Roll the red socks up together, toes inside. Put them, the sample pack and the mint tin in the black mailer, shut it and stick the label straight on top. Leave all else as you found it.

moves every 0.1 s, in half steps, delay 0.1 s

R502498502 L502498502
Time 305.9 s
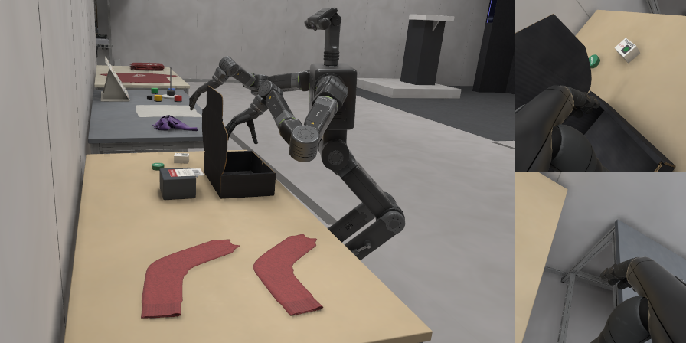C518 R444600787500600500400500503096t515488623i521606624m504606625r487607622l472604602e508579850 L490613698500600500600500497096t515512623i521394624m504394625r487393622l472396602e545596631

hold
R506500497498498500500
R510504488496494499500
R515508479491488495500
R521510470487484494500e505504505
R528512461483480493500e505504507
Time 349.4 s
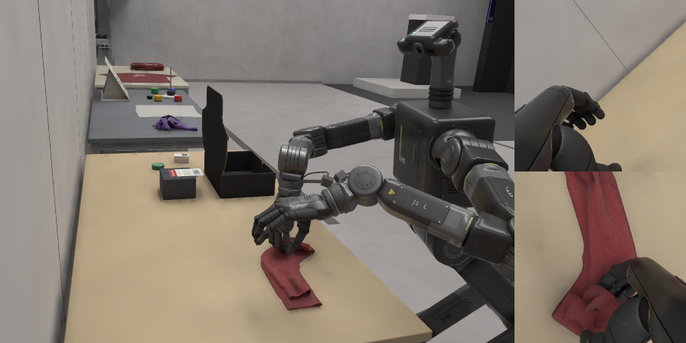C518 R533637533532585543450553432050t515514624i521579625m504579625r488580622l472581610e547588606 L516610472460592498591540505060t515491624i521415626m504416625r488415621l473414610e626589437

R497486496e499476492
R497480494e500474488
R493472495e498466488
R491462497498500500500e495458493
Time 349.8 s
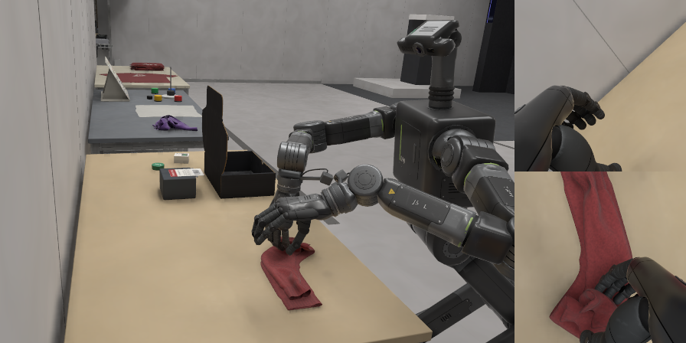C518 R532633531532585543450553432050t515514624i521579625m504579625r488580622l472581610e546582605 L516609472460592498591540505060t515491624i521415626m504416625r488415621l473414610e626589437

R488454514495502505500e489456518
R486450539489504510500e483470556
R481456572485508517500e480492599
R480464599479512522500
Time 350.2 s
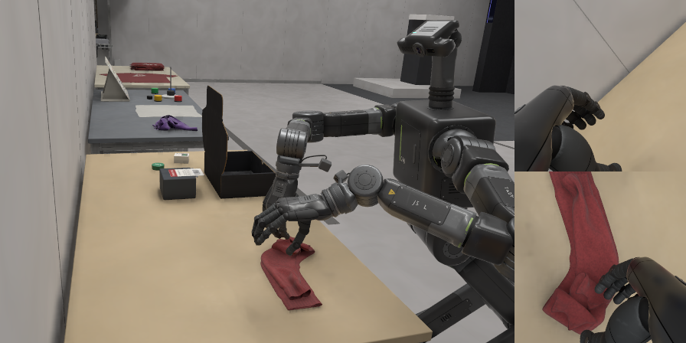C518 R530626535529588538446548431050t515514624i521579625m504579625r488580622l472581610e544576609 L516610472460592498591540505060t515491624i521415626m504416625r488415621l473414610e626589437

R476470615476514526500
R475474622474512527500
R476476624474512527500
R477476621474512527500
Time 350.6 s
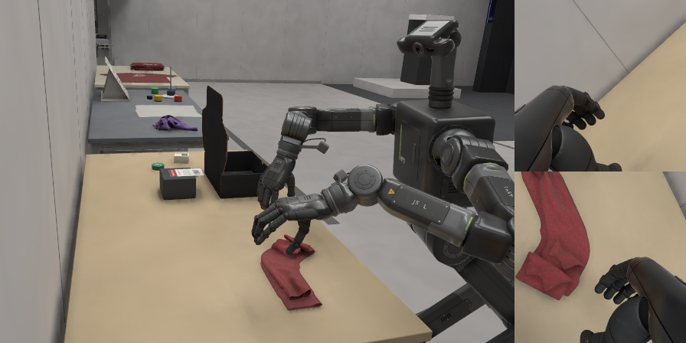C518 R524621558513597519433523430050t515514624i521579625m504579625r488580622l472581610e544578644 L516609473460592498591540505060t515491624i521415626m504416625r488415621l473414610e626589437

R477476621474514527500e551510650
R477478621474512527500e565510645
R477478621474512527500e580510639
R477478619476512526500
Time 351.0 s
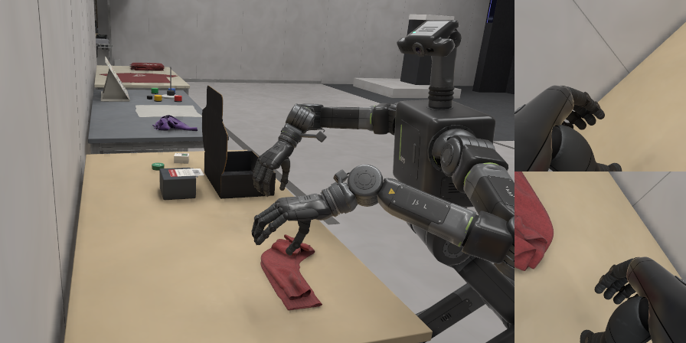C518 R519617578498600503426501433050t515514624i521579625m504579625r488580622l472581610e552580666 L516610473460592498591540505060t515491624i521415626m504416625r488415621l473414610e626589437

R475476620474514529500
R477480619474514527500
R477482619474512527500
R478482613476512526500
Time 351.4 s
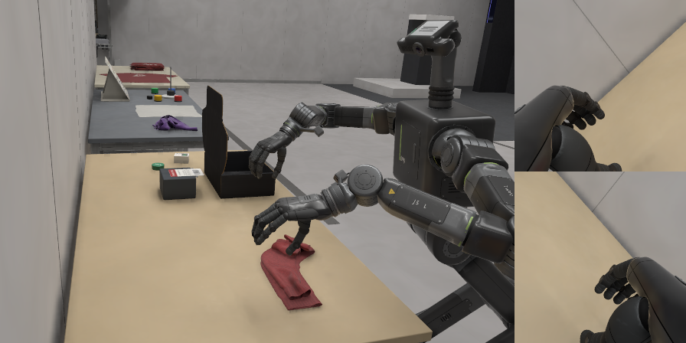C518 R514613600479597487422476442050t515514624i521579625m504579625r488580622l472581610e571582690 L516609473460592498591540505060t515491624i521415626m504416625r488415621l473414610e626589437

R481484594481510521500
R487488567486508514500
R490492540491504510500
R495496519
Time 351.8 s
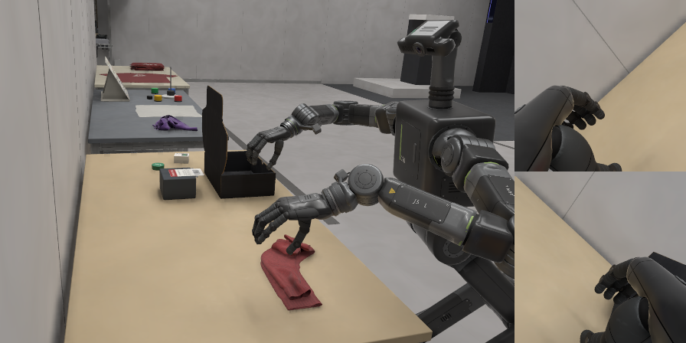C518 R510610616466591478423459450050t515514624i521579625m504579625r488580622l472581610e590581702 L517609473460592498591540505060t515491624i521415626m504416625r488415621l473414610e626589437

hold
hold
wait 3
R500500498
hold
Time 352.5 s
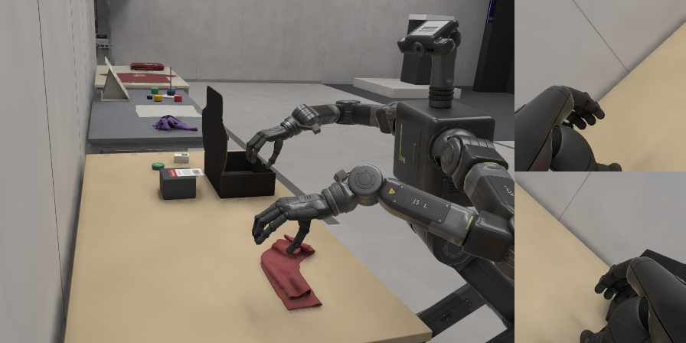C518 R509610617465591477424458451050t515514624i521579625m504579625r488580622l472581610e593581703 L517609473460592498591540505060t515491624i521415626m504416625r488415621l473414610e626589437

hold
hold
R500498502 B500501501
B498506507
B494516518
